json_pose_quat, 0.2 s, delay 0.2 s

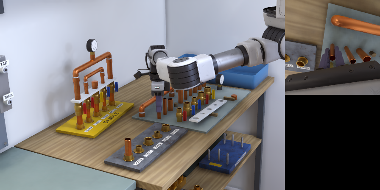R 704 12 54, 0 0 -100, 42 -91 0, 14. Base. Camera -157 1541 756, 49 -80 -34, -86 -51 -4
{"arm": {"position": [0.704, 0.012, 0.054], "rotation": [0.001, 0.976, 0.216, 0.000], "gripper": 0.014}, "base": [0.000, 0.000, 0.000]}

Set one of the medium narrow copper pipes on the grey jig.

{"arm": {"position": [0.704, 0.012, 0.060], "gripper": 0.000}}
